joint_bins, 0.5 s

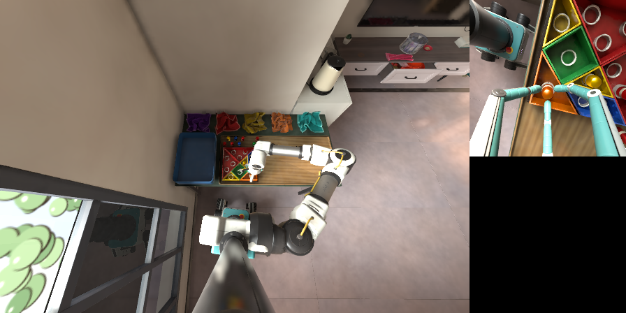R joints 87 39 -107 119 -105 74 -89, 363 -83 779, 0 0 -100, 99 -15 0, 31, tips 0 -22 200, 19 11 199, -19 11 199. Torso joints 330. Base. Camera 77 0 1830, 36 4 -93, 11 -99 0

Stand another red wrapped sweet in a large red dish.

141 132 132 121 145 131 112 49 128 126 128 129 129 128 127 129 128 129 128 128 128
